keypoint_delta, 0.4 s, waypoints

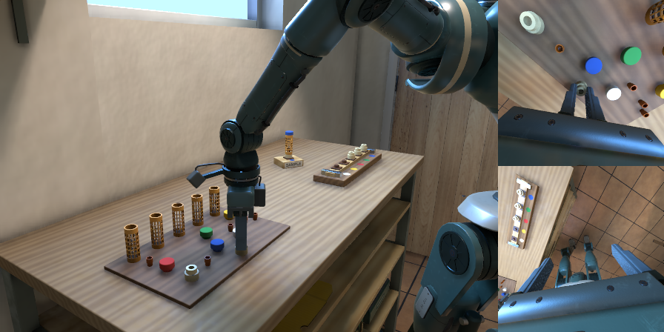R 661 16 1158, 0 100 0, 100 0 9, 110. L -15 358 678, -1 100 1, 0 -1 100, 17. Base. Camera 392, 0 29 96, 100 0 0

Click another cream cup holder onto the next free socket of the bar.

R500500500 L502473520499500496499500505 B500500500
